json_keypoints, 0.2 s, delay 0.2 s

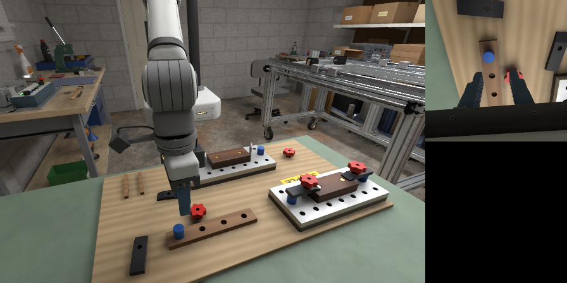R 725 -75 106, -1 0 -100, -100 -5 1, 38. Base. Camera 1048 -112 404, -84 26 -47, 30 95 -1
{"arm": {"points": [725.9, -74.9, 226.3, 753.5, -73.5, 106.0, 696.0, -76.1, 106.5]}, "base": [0.0, 0.0, 0.000]}

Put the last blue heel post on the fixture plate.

{"arm": {"points": [735.9, -89.0, 190.4, 764.1, -87.9, 70.3, 706.6, -90.6, 70.6]}, "base": [0.1, 0.0, 0.000]}
